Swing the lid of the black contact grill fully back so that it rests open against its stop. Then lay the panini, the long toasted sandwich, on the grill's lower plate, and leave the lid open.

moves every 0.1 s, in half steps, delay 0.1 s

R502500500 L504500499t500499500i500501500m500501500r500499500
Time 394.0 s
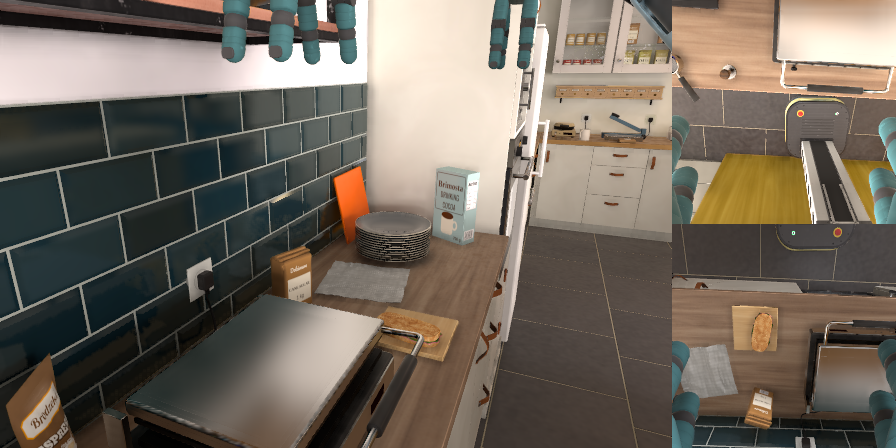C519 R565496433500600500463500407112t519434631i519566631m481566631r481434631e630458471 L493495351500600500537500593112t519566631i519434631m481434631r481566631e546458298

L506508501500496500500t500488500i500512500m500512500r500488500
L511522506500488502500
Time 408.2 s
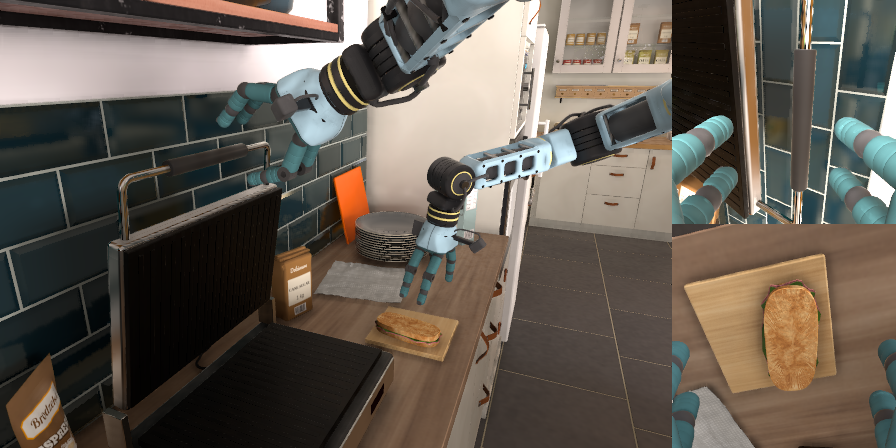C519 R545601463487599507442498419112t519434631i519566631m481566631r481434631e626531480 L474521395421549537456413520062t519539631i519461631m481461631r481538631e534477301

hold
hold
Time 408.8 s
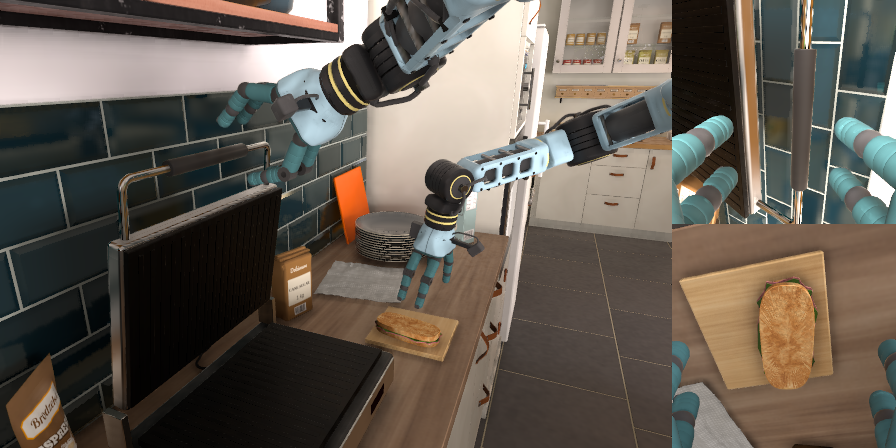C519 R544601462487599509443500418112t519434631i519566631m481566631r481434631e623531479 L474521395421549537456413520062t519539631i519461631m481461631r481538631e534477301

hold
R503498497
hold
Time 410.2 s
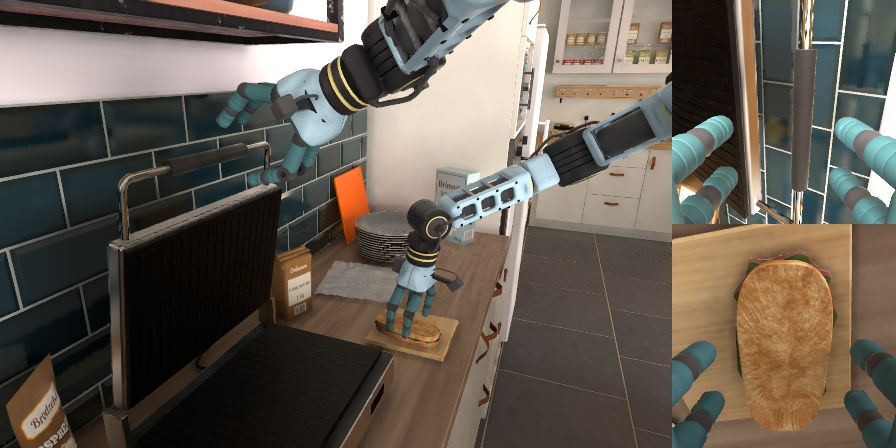C519 R537623466487599508445500417081t519451631i519548632m481548632r481452632e615539471 L474521395421549537456413520062t519539631i519461631m481461631r481538631e534477301

R502522498t500500499i500501499m500501499r500499499
Rt500499500
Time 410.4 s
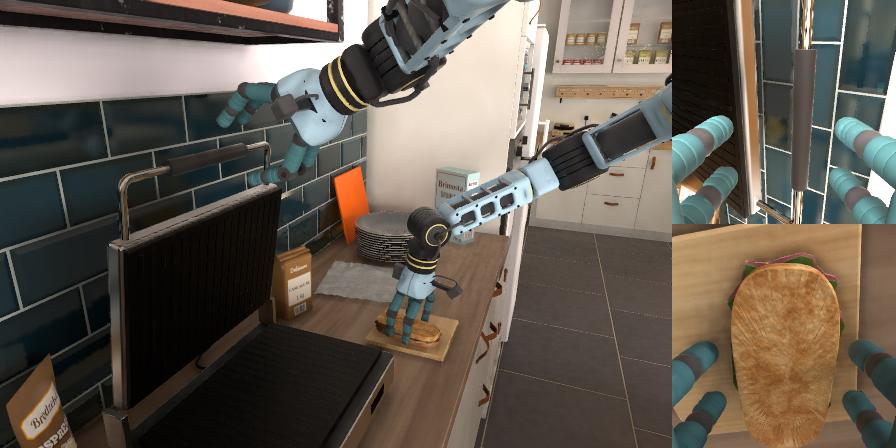C519 R537626466487599508445500417078t519453631i519547632m481547632r481453632e615541470 L474521395421549537456413520062t519539631i519461631m481461631r481538631e534477301

hold
Rt500507500i500494500m500494500r500506500
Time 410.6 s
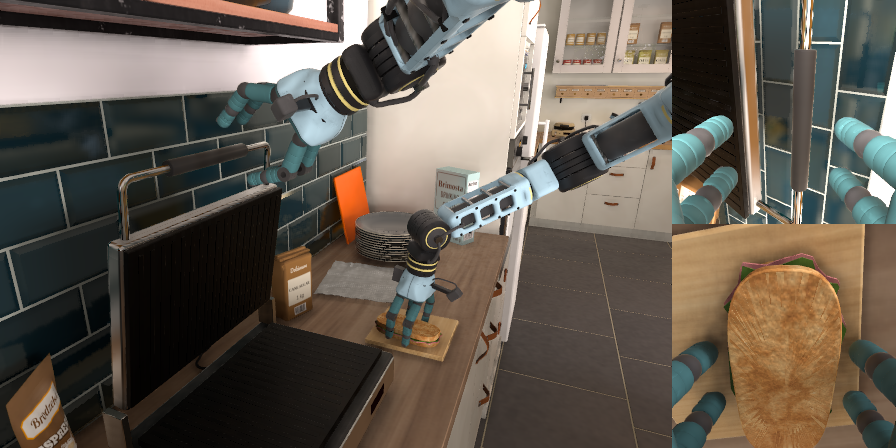C519 R537627466487599508445500417080t519452631i519548631m481548631r481452631e614541470 L474521395421549537456413520062t519539631i519461631m481461631r481538631e534477301

Rt500512500i500488500m500488500r500512500
Rt500512500i500487500m500487500r500513500
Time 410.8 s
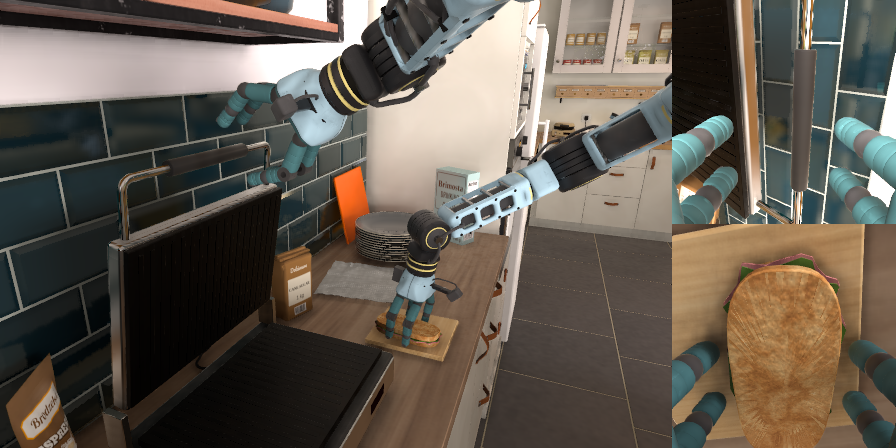C519 R537627466487599508445500417074t519455631i519545631m481545631r481455631e615541470 L474521395421549537456413520062t519539631i519461631m481461631r481538631e534477301

Rt500512500i500488500m500488500r500512500
Rt500501500i500498500m500498500r500502500
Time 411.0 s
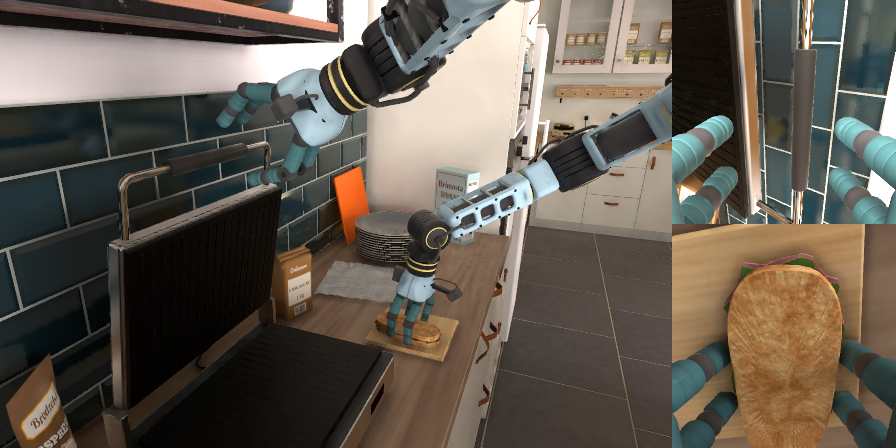C519 R537627466487599508445500417059t519463631i519538631m481537631r481462631e615541470 L474521395421549537456413520062t519539631i519461631m481461631r481538631e534477301

Rt500505499i500493499m500493499r500507499
Rt500508499i500487498m500487498r500513498
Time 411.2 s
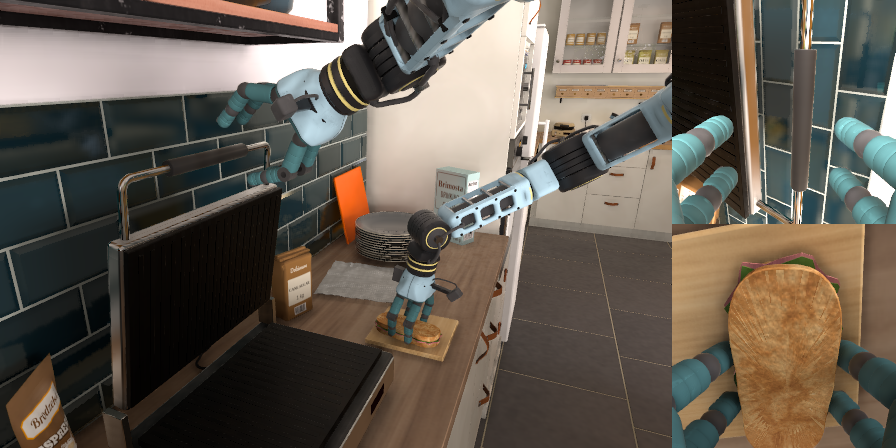C519 R537627466487599508445500417056t519464631i519536631m481536631r481464631e615541470 L474521395421549537456413520062t519539631i519461631m481461631r481538631e534477301

Rt500511499i500484498m500485498r500516498
R502496500t500510499i500486498m500486498r500514498
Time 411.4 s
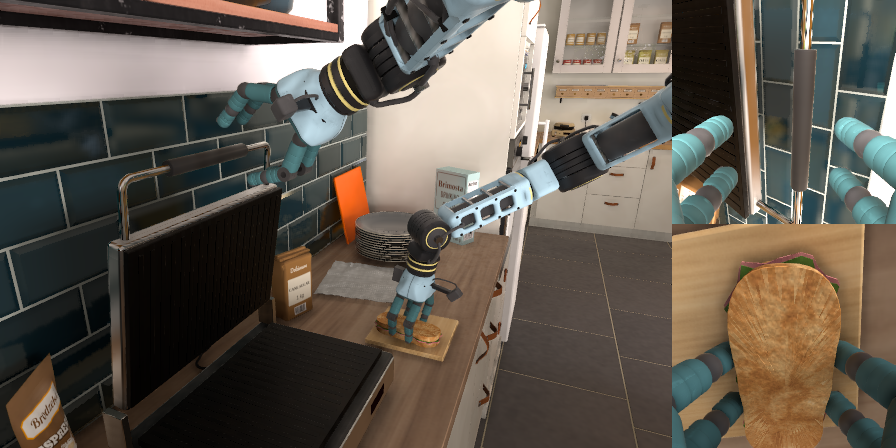C519 R537627466487599508445500417046t519469631i519531630m481531630r481469631e615541470 L474521395421549537456413520062t519539631i519461631m481461631r481538631e534477301

R502488500t500510499i500487498m500487498r500513498
R502478500t500509498i500487497m500487497r500513497
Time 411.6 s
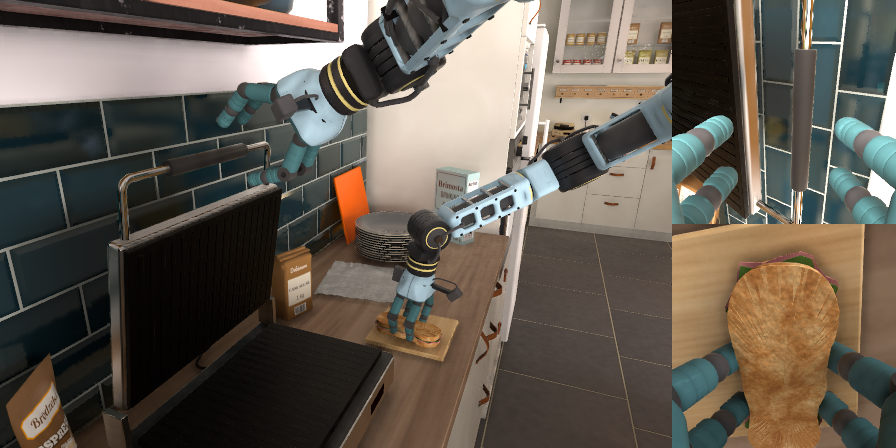C519 R537626466487599508445500417039t519472630i519527630m481527630r481473630e615541470 L474521395421549537456413520062t519539631i519461631m481461631r481538631e534477301

R502460500t500507499i500490498m500491498r500510498
R502444498t500505499i500493499m500494499r500506499
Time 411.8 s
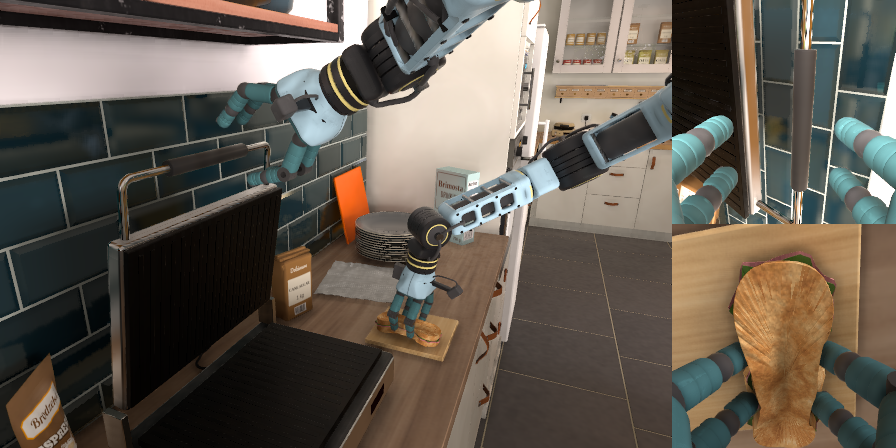C519 R537625466487599509445500417033t519475630i519525630m481524630r481476630e615541470 L474521395421549537456413520062t519539631i519461631m481461631r481538631e534477301

R501430496t500503500i500496500m500497500r500503500
R499422494i500496500m500500501r500501500
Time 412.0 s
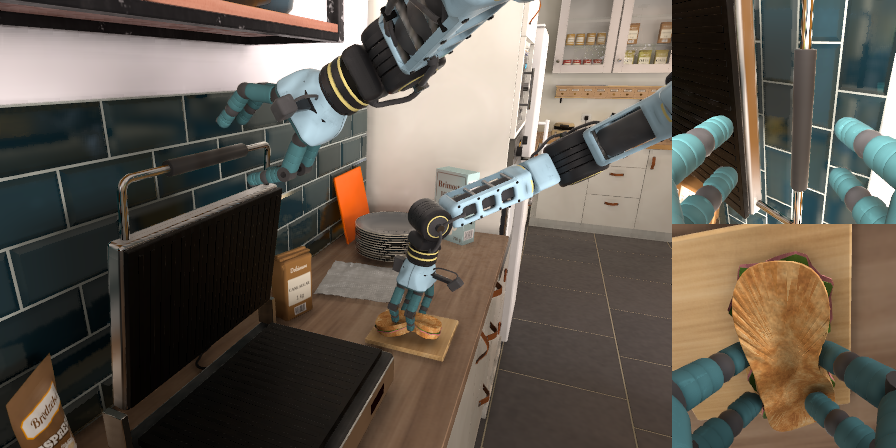C519 R537620466487599508445500417034t518475630i519525631m481520629r481478630e616539472 L474521395421549537456413520062t519539631i519461631m481461631r481538631e534477301

R497430495500498502500t500502500i500496500m500502501r500499501
R497444495i500496499m500502501r500498501
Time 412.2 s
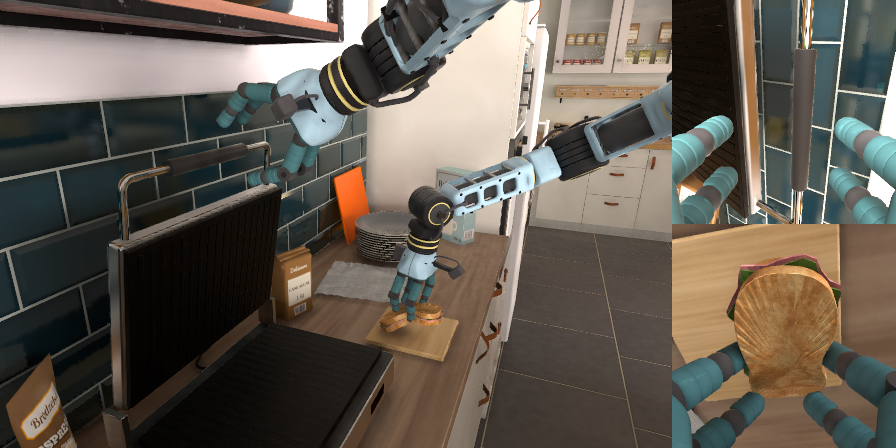C519 R537613465486599509445500416037t518474631i519527631m481521630r481479630e617537474 L474521395421549537456413520062t519539631i519461631m481461631r481538631e534477301

R499466496i500496499m500502501r500498501
Rt500503500i500496499
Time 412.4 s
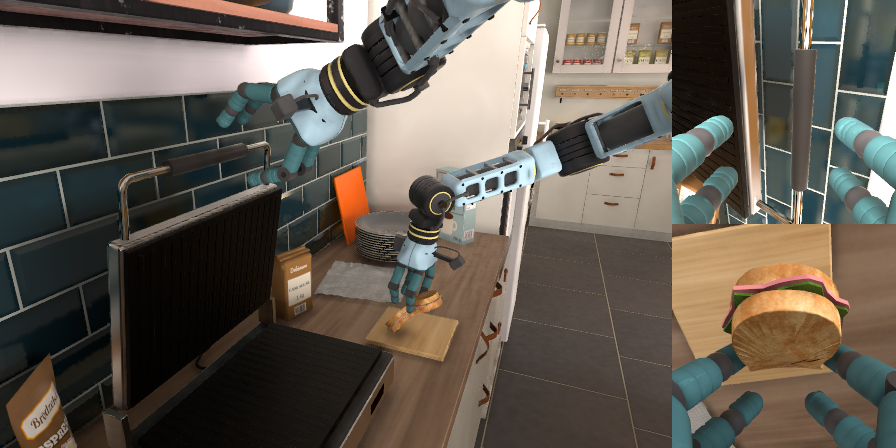C519 R537609465486599509446499416038t518474631i519528632m481522630r481478630e618535475 L474521395421549537456413520062t519539631i519461631m481461631r481538631e534477301

Rm500502500r500498500
Rt500503500i500496499
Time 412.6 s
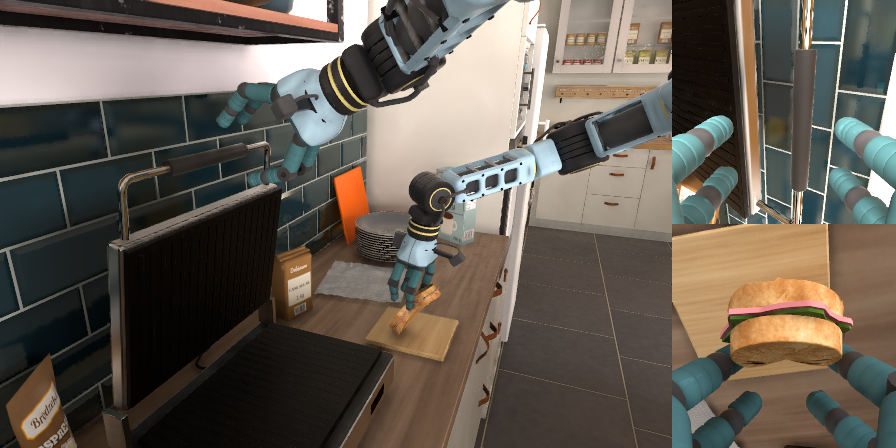C519 R537608465486599509446499416039t518473631i519529632m481523631r481477631e618535475 L474521395421549537456413520062t519539631i519461631m481461631r481538631e534477301

hold
Rt500503499m500501500
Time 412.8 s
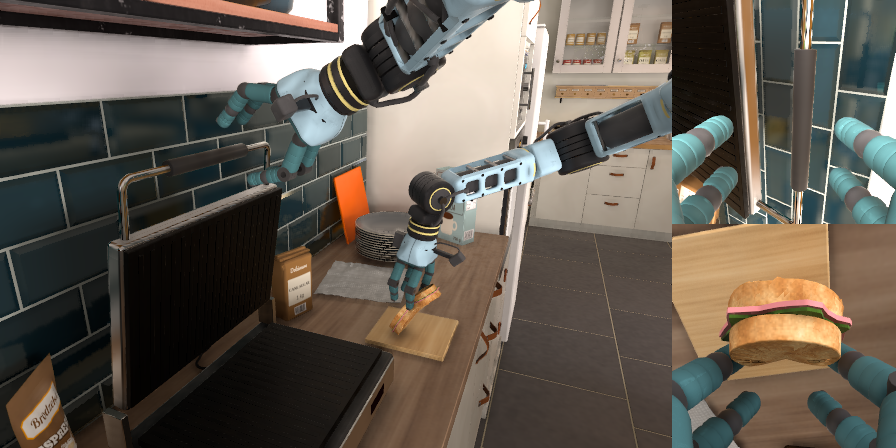C519 R537608465486599509446499416040t518473632i519529632m481524631r481476631e618535475 L474521395421549537456413520062t519539631i519461631m481461631r481538631e534477301

hold
hold
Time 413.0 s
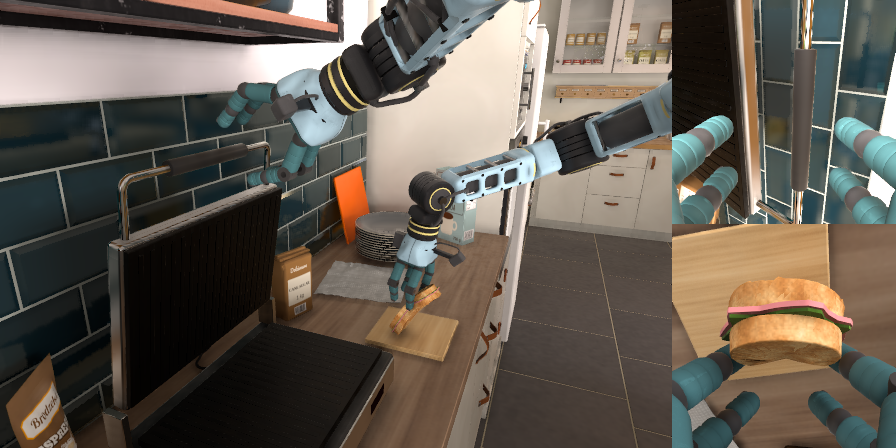C519 R537608465486599508446499416040t518473632i519530632m481524631r481476631e618535475 L474521395421549537456413520062t519539631i519461631m481461631r481538631e534477301

hold
hold
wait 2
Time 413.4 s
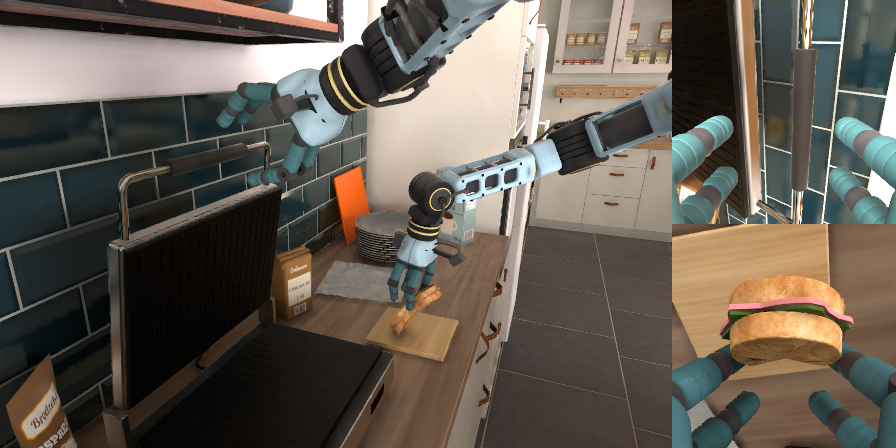C519 R537608465486599508446499416040t518473631i519530632m481524631r481476631e618535475 L474521395421549537456413520062t519539631i519461631m481461631r481538631e534477301

hold
hold
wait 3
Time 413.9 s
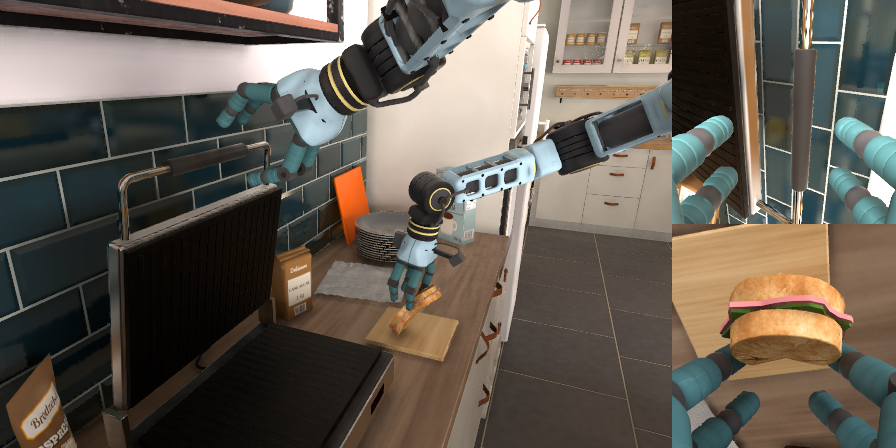C519 R537608465486599508446499416040t518473631i519530632m481524631r481476631e618535475 L474521395421549537456413520062t519539631i519461631m481461631r481538631e534477301

hold
R516508488503502503500
R528522480506502507500
R538536476506502509500
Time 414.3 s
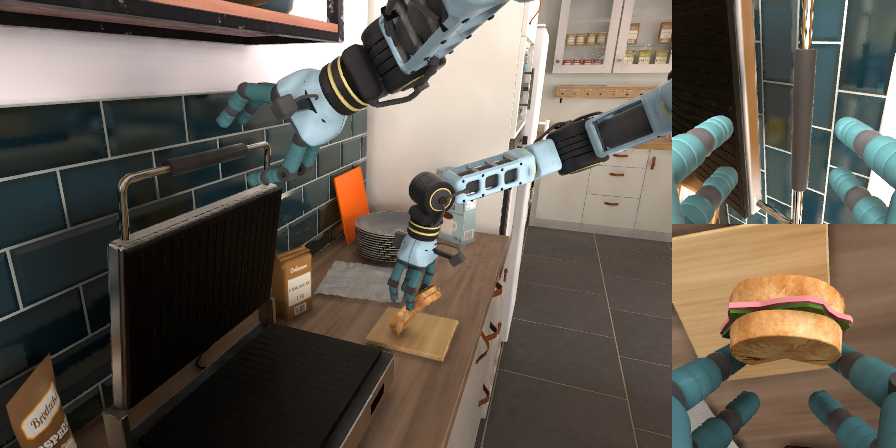C519 R537608465485599509445499416040t518473631i519530632m481524631r481476631e618535475 L474521395421549537456413520062t519539631i519461631m481461631r481538631e534477301

R538544476508500510500
R532550479506500511500e520514498
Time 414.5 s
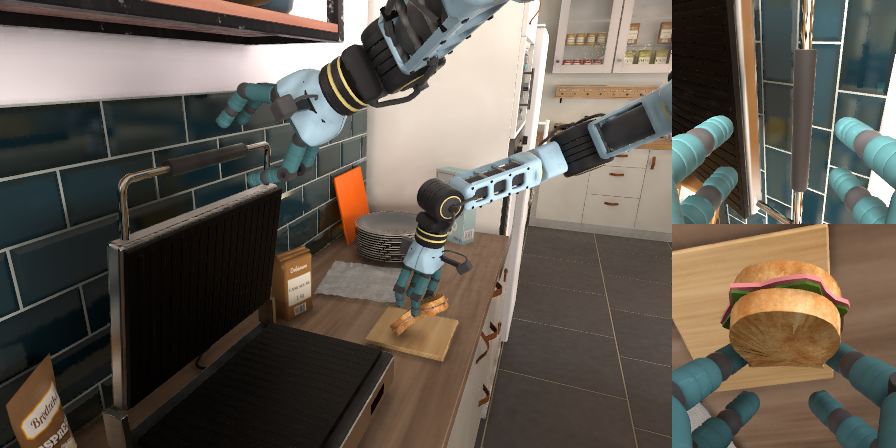C519 R540611463483598511445500417040t518473631i519530632m481524631r481476631e621536476 L474521395421549537456413520062t519539631i519461631m481461631r481538631e534477301

R525554482506500511500e513514495
R518548488504500509500
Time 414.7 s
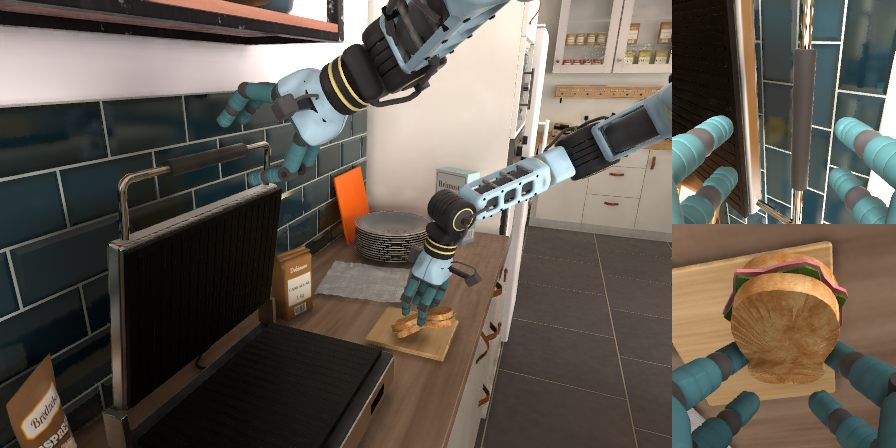C519 R543615461480597513445500417040t518473631i519529632m481524631r481476631e623537476 L474521395421549537456413520062t519539631i519461631m481461631r481538631e534477301

R510538492504500507500t500502499m500501500r500499500
R507522494503500503500t500496500i500502500m500507501r500493501
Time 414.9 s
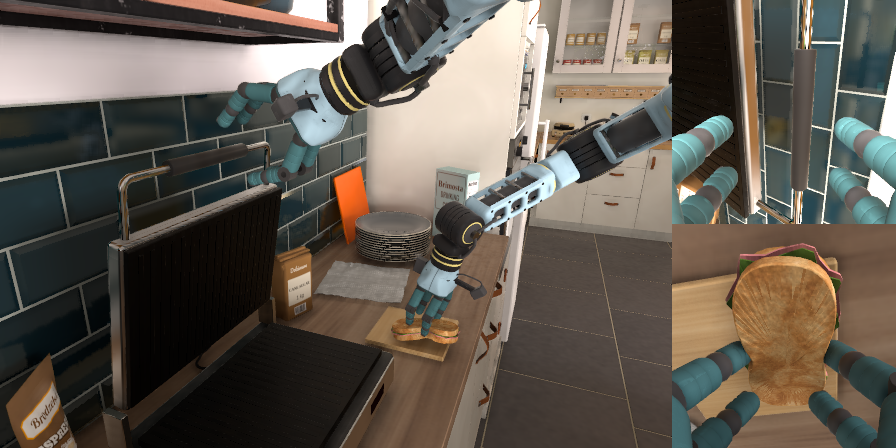C519 R544620460477596515445500417040t518473631i519529632m481524631r481476631e624539475 L474521395421549537456413520062t519539631i519461631m481461631r481538631e534477301

Rt500483501i500514500m500518501r500482501
Rt500476500i500522500m500524500r500476500
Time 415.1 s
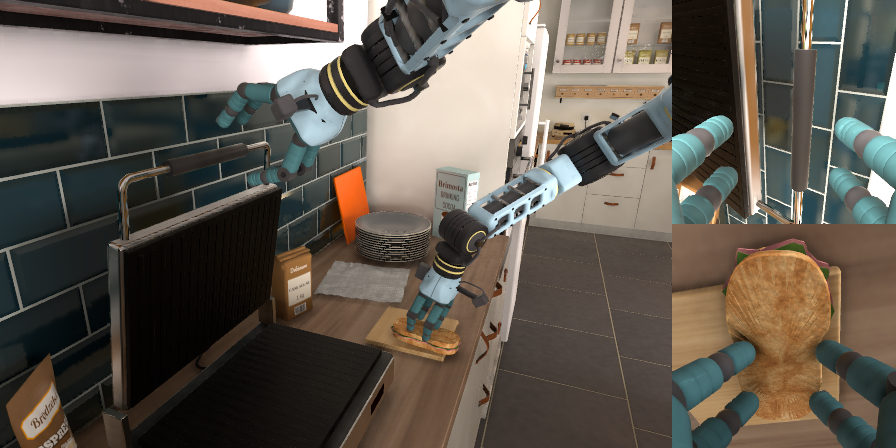C519 R545623460475596516445499417037t518474631i519527631m481526631r481474631e625539475 L474521395421549537456413520062t519539631i519461631m481461631r481538631e534477301

Rt500478500i500520500m500520500r500480500
Rt500483498i500512499m500512499r500488499
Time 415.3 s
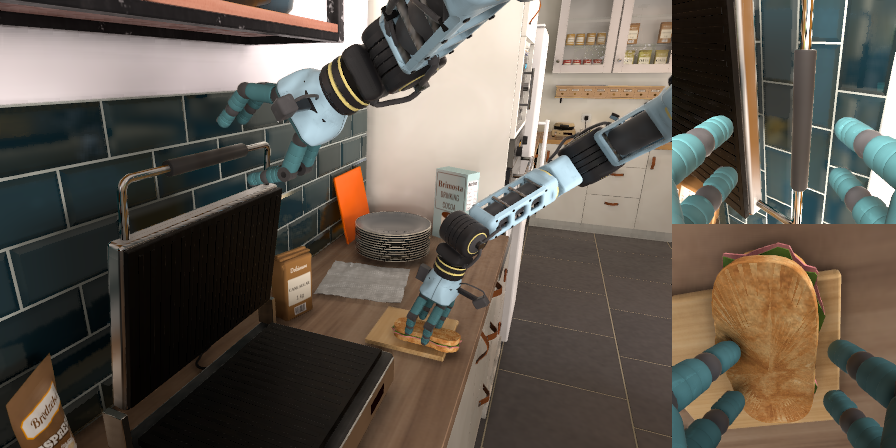C519 R545623459475596516445500417061t518461632i519539632m481538632r481461632e625540475 L474521395421549537456413520062t519539631i519461631m481461631r481538631e534477301

Rt500493499
Rt501500500
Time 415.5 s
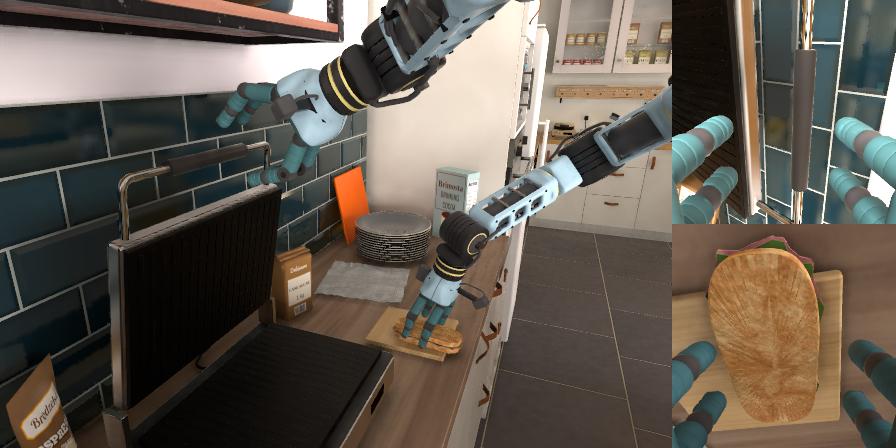C519 R545623460476596516445500417084t518449631i519549631m481548632r481452632e625540475 L474521395421549537456413520062t519539631i519461631m481461631r481538631e534477301

Rt500503501i500501500
hold
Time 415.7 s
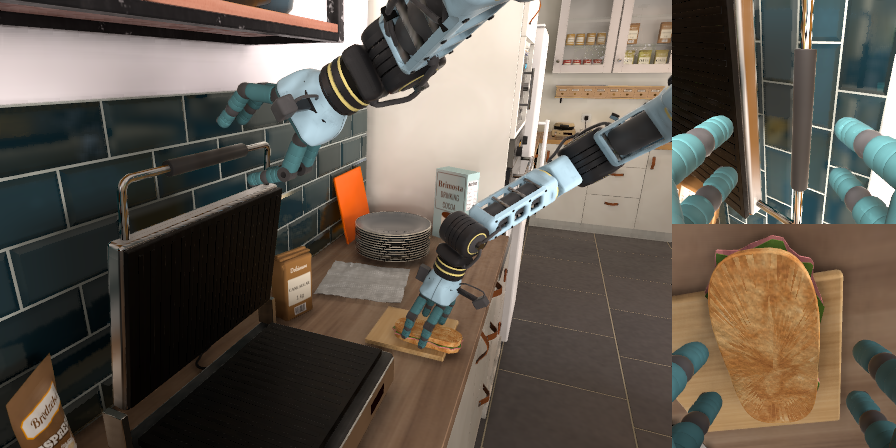C519 R545623460476596516445500417087t519447630i519550631m481550631r481450631e625540475 L474521395421549537456413520062t519539631i519461631m481461631r481538631e534477301

hold
R504502501496498491500t500502500i500496500m500496500r500504500
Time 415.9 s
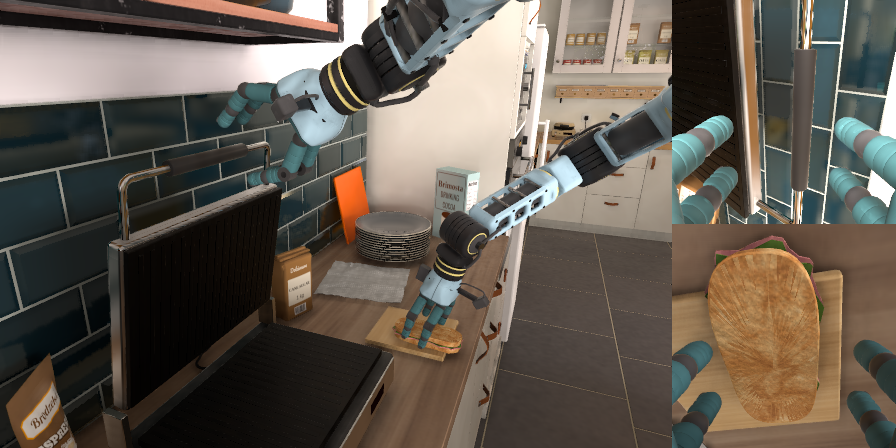C519 R545623459476596516445500417086t519449631i519551631m481550631r481449631e625540475 L474521395421549537456413520062t519539631i519461631m481461631r481538631e534477301

R509506504490496484500t500505501i500490501m500490501r500510501
R511510504487492476500t500501500i500497500m500497500r500503500
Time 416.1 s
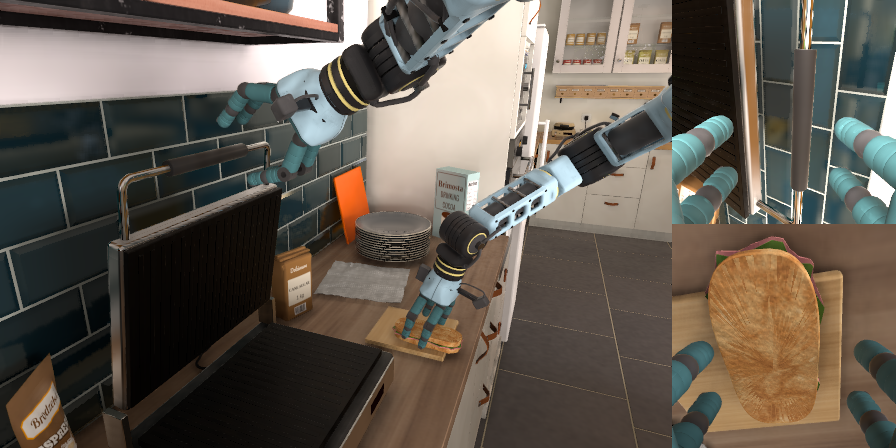C519 R545623460477596515445500417085t519449631i519550631m481550631r481450631e624540475 L474521395421549537456413520062t519539631i519461631m481461631r481538631e534477301

R513514503484492475500t500505500i500493500m500493500r500508500
R511518502485494479500t500500499i500503500m500504500r500497500
